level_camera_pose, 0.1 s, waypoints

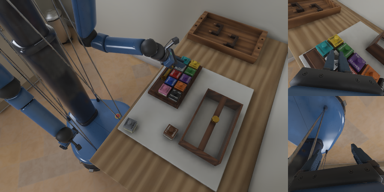R -459 1029 319, -25 95 17, -46 4 -89, 94. L 191 682 613, 77 62 12, 16 0 -99, 17. Base. Camera 1568, -1 85 52, 100 1 0
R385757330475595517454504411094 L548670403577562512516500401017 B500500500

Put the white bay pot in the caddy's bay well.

R385757330476596517454504411094 L548670403577563511515500401043
